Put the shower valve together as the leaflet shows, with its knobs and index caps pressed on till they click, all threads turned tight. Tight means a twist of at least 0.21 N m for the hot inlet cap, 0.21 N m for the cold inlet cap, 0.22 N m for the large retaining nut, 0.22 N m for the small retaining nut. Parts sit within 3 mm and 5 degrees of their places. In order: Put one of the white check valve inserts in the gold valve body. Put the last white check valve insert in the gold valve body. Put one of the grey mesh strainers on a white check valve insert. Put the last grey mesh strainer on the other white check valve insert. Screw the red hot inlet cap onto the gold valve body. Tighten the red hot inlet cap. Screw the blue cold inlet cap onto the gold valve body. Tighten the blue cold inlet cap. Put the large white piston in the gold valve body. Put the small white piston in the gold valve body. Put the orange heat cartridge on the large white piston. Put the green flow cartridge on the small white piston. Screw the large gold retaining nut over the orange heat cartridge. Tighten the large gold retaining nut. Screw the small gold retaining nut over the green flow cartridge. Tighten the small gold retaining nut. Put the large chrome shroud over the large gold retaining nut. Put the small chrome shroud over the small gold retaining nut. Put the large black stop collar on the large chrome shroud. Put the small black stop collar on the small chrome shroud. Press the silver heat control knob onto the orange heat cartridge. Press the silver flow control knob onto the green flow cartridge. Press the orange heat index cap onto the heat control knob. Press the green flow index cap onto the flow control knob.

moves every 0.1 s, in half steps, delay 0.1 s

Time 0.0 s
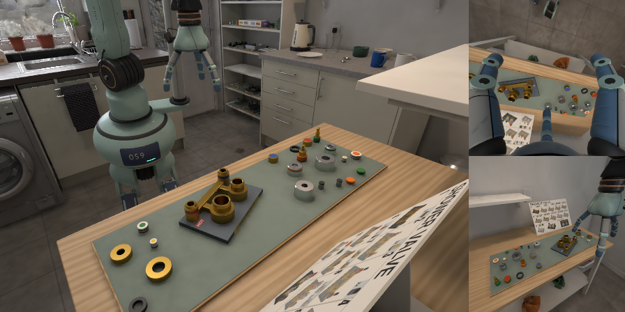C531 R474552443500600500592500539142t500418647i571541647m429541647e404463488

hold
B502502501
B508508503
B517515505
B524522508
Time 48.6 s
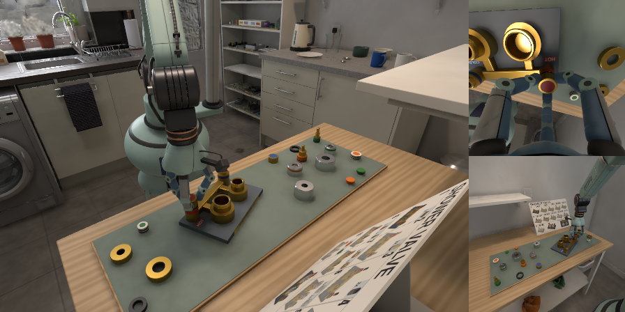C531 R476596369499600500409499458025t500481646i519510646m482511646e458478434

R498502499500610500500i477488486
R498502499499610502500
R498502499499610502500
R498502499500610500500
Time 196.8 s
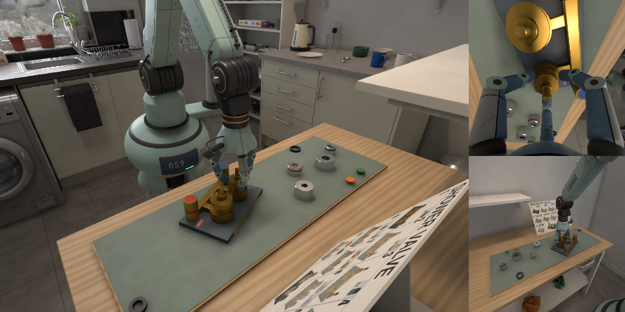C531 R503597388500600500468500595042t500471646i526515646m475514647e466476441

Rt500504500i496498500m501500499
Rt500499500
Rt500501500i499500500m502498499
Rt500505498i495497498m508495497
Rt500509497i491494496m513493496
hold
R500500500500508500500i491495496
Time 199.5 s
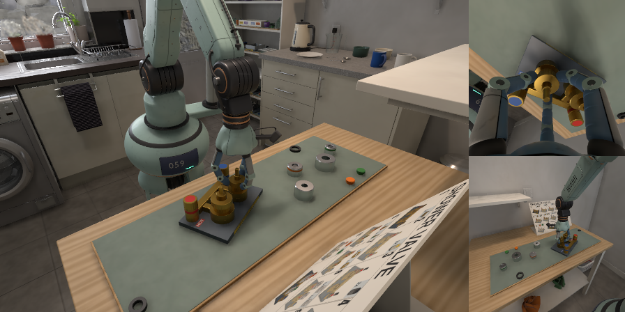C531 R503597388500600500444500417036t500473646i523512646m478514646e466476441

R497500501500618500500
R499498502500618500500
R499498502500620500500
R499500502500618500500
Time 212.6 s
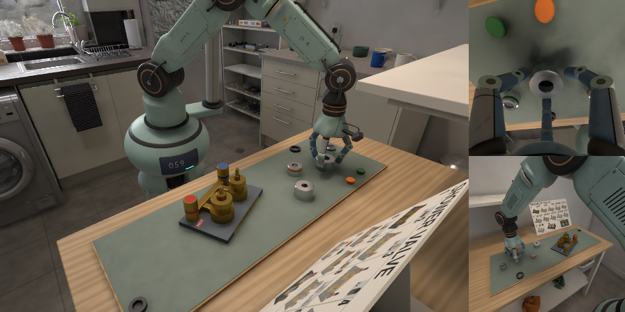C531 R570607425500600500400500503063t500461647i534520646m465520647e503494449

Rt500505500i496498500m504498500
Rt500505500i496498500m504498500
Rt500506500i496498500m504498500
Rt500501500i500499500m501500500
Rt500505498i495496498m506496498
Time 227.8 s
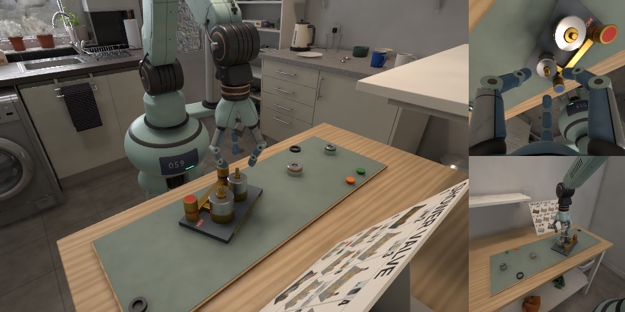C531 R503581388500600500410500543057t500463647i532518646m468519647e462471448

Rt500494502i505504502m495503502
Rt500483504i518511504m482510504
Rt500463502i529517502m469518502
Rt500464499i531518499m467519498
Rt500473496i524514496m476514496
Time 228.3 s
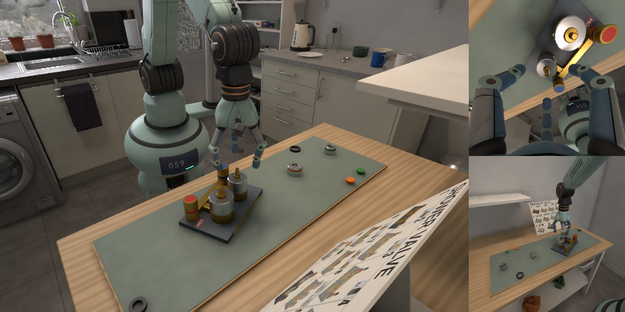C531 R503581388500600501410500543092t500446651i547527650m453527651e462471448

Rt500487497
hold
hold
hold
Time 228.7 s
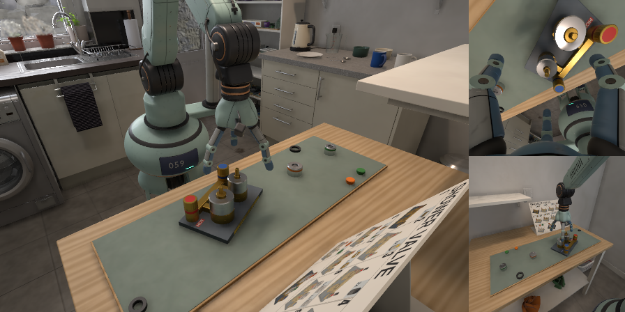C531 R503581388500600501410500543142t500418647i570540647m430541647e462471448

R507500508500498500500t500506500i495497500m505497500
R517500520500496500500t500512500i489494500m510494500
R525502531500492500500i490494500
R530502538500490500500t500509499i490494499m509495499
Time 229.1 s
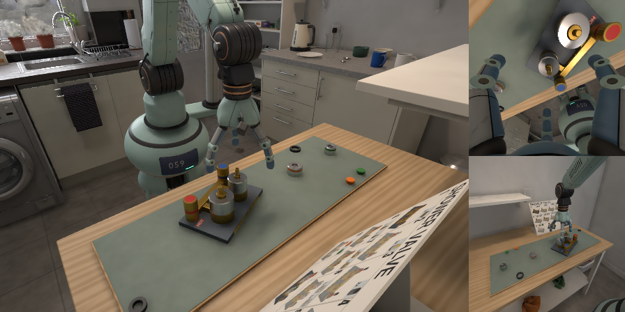C531 R504582390500600501409500542136t500424647i565538647m434538647e462471449

R534502543500490500500t500506500i490494500m509495500
R531502543500490500500t500506500i490494500m509494500
R532502542500490500500t500506500i489494500m510494500
R532502542501492498500t500507500i490494500m510494500
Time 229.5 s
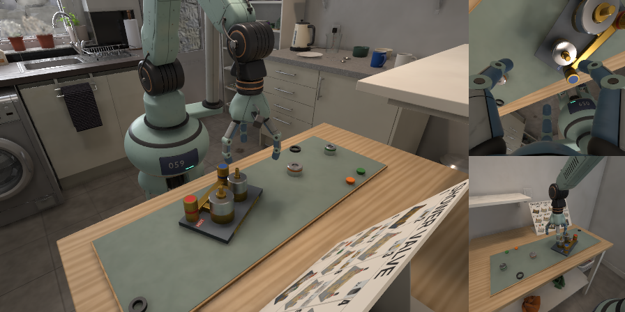C531 R510582398499600500407499536113t500433647i554531646m444533647e463470452

R532508542501492498500t500507500i490494500m510494500
R532512539500490500500t500508500i489494498m510494500
R530516538500490500500t500508500i490494494m510494497
R530520538501492498500t500509499i490494490m510494492
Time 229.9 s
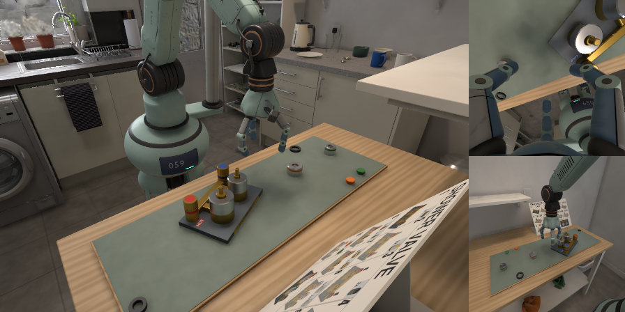C531 R518584409499600500404500528087t500443647i541524646m457525647e465470454

R530522538501492498500t500509500i491494488m510494489
R529520540500490500500t500510498i496498494m507496491
R530520538500490500500t500512492i497498495m504498494
R530520538501492498500t500512489m503499496
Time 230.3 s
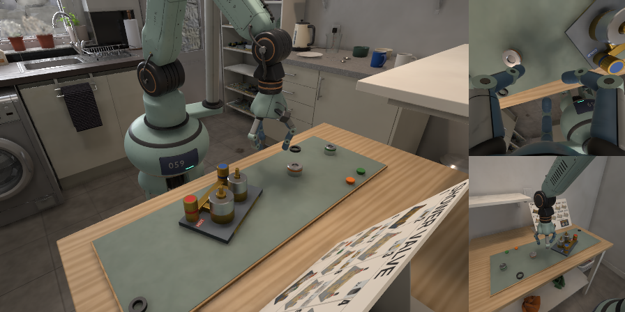C531 R525588417500600499402500521060t500454646i529516635m470517637e469471455

R530522538501492498500t500511489i499500500m500500499
R530520538500490500500t500506498i496498498m504498497
R529520540500490500500t500498503i500500499m500500499
R530520538501492498500t500500499i500500499
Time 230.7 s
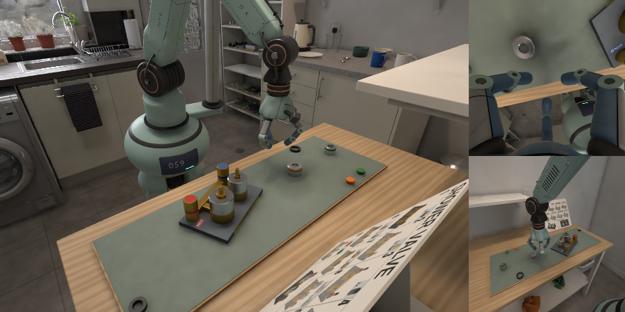C531 R532593426500600499401500514048t500468635i528516633m472516634e474473455

R530520538501492498500t500501497i499500499m501499499
R530522538500490500500t500504497i495497498m505497498
R530522538500490500500t500501497i501500500m499500500
R530522538501492498500t500500499i502501501m498501501
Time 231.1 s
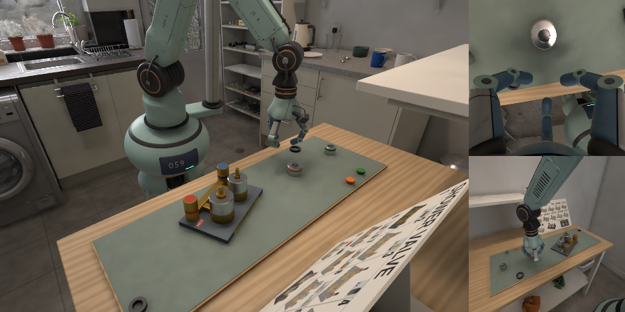C531 R538597434500600499400500507045t500468635i526515631m474515632e479475456

R530522538501492498500t500499499
R528524537500492500500t500500499
R528524537500492500500
R528524537501492498500
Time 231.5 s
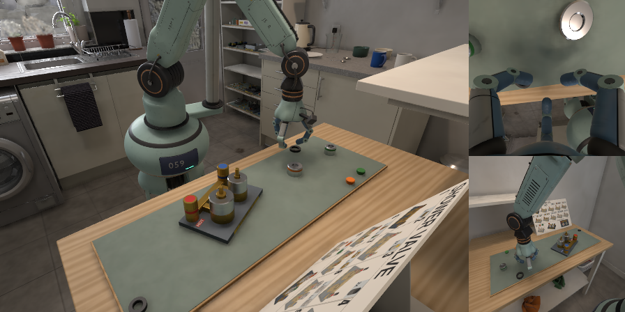C531 R545602443500600499400500501048t500468633i527516632m472516633e486478458

R528524537501490498500
R529524535500490500500
R522520527500494500500
R515514519501496498500
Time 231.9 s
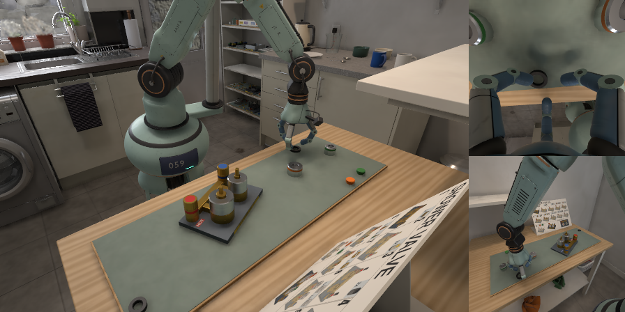C531 R551608451500600499400500494047t500468632i527516632m472516633e493482460

hold
R501502503
hold
hold
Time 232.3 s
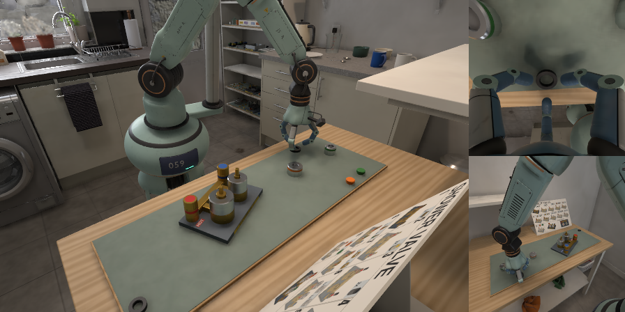C531 R553610453501600500400501492047t500468632i527516632m472516633e495483461

R501516498502500501500
R501530498
R503528499
R502514501
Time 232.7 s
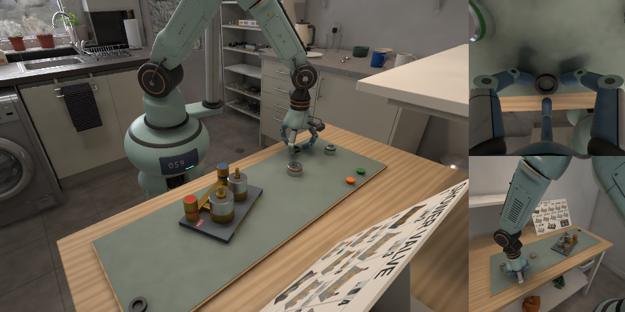C531 R554614453500600500400500492047t500468632i527516632m472516633e497485460

R500506500
hold
Ri501500501
Rt500504501i496498501m504498500
hold
Rm504498500
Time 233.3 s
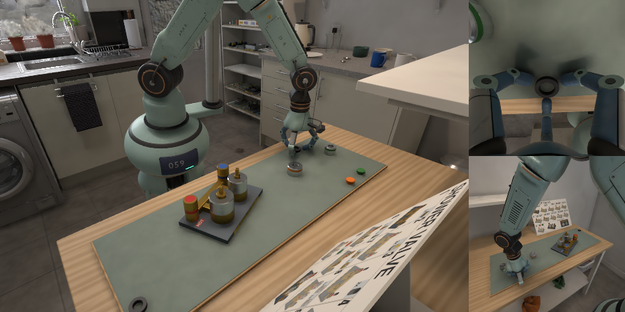C531 R554615453500600500400500492047t500469632i527516632m473516633e498486460

Rt500506501i497498501m500500499
Rt500505500i497498501
Ri497498501
Rt500502501i497498501
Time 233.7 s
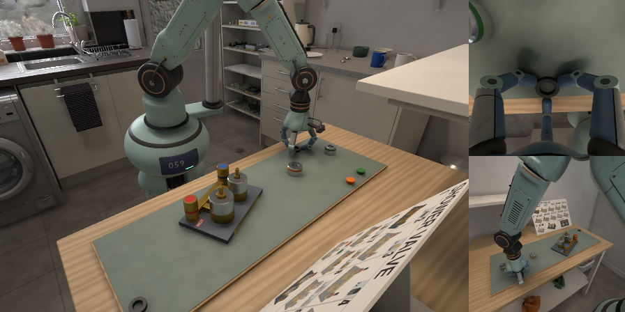C531 R554615453501600500400501492039t500476632i523513632m473516633e498486460

Rt500502501i497498501
Ri497498501
Rt500497500i500500501
Rt500500499i497498499m504498499
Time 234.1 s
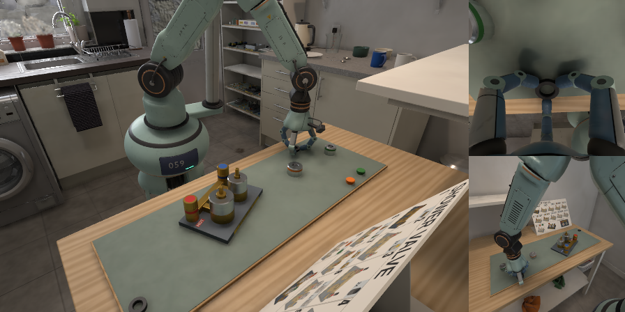C531 R554615453501600500400501492035t500478633i520512632m472516633e498486460

Rt500503498i494496497m508496497
Rt500505497i492495495m510494495
hold
R500502500
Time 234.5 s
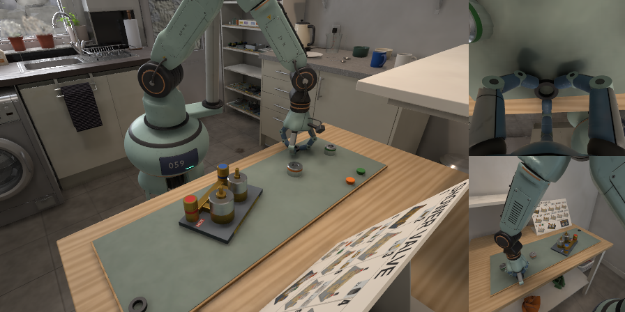C531 R554615453500600500400500492033t500478631i518510631m473515632e498486460

Ri494497497
Rm509495496
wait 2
R501494498
R501486498
R500482500
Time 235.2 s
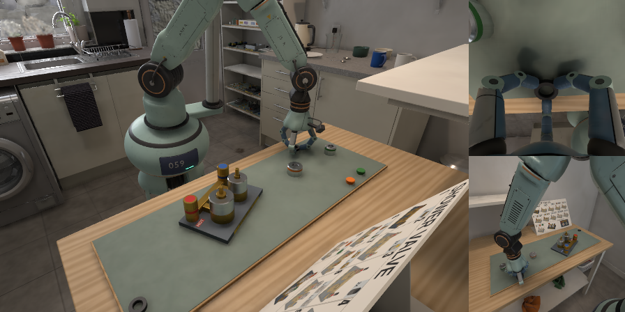C531 R554614453500600500400500492032t500478631i518510631m474515632e498485460

R498480499
R490478488
R479476471
R459470445
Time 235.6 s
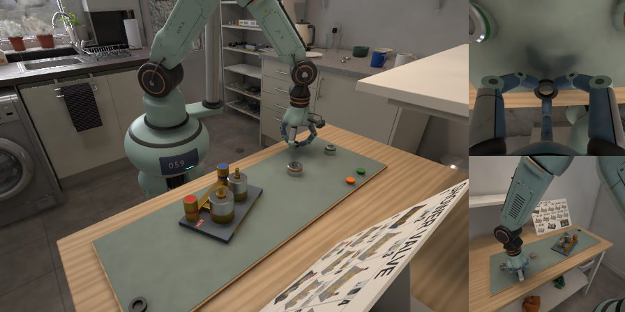C531 R552609451500600500400500492032t500478631i518510631m474515632e495483460

R445466424499500502500
R439462414
R440464417
R439464418
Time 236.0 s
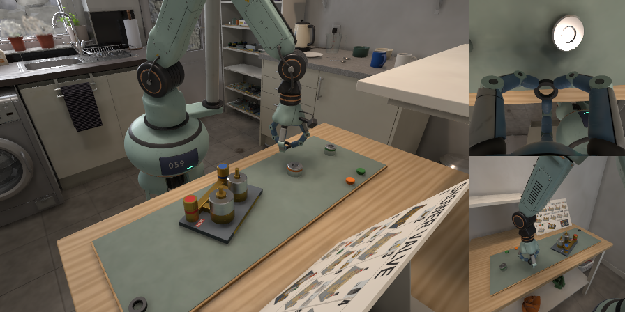C531 R540602435500600500400500492032t500478631i518510631m474515632e484478456

R441464418
R441464418
R441464415
R440464417
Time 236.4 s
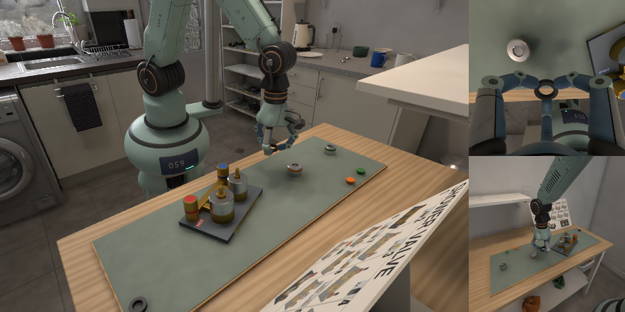C531 R527594416500600500400500492032t500478631i518510631m474515632e474474452

R440464417
R440468417
R441472415
R441484415
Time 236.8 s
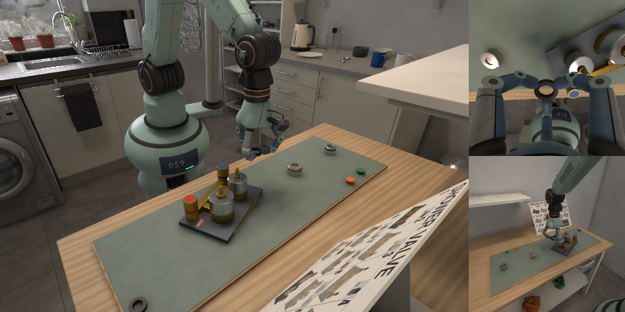C531 R513586398500600500400500492032t500477631i518510631m474515632e466472450

R437496413
R437502413
R439506414
R452510432
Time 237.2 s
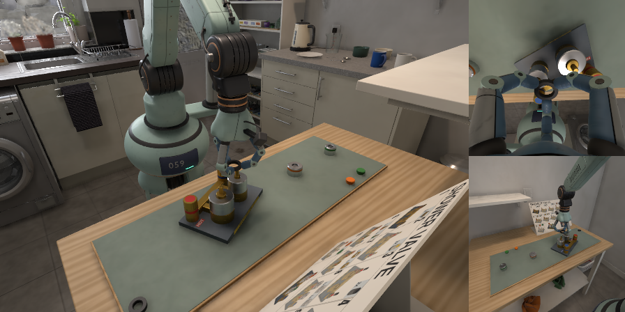C531 R499585379500600500400500492032t500477631i518510631m474515632e463474443

R469510457
R484506478
Rm507494496
hold
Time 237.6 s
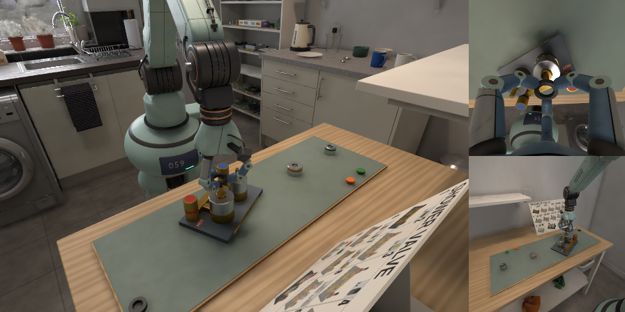C531 R493587370499600500400499492032t500477631i518510631m474515632e462477437

hold
hold
R504502497
R505506494
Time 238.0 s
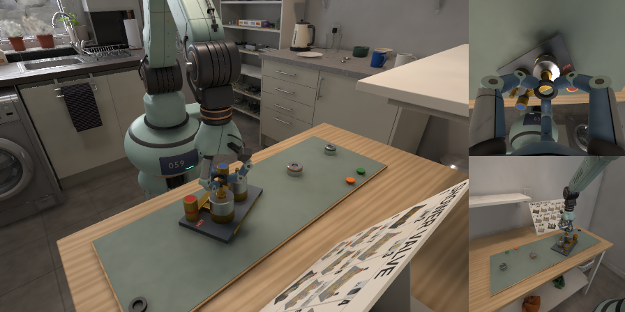C531 R493587370499600500400499492032t500477631i518510631m474514631e463477437

R505510496
R501512498m508496497
R500514500
R500516500
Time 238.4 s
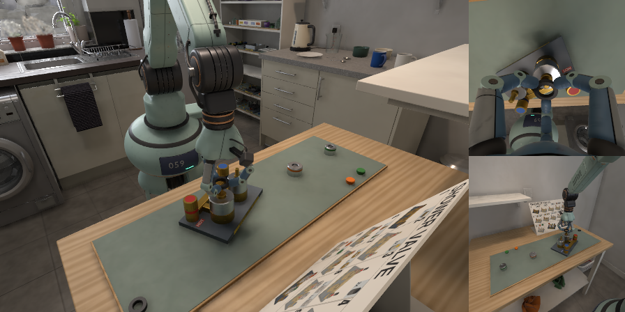C531 R494589369499600500400499492032t500477631i518510631m474514632e463478435

R500520500
R500522500
R500520500
R500516500
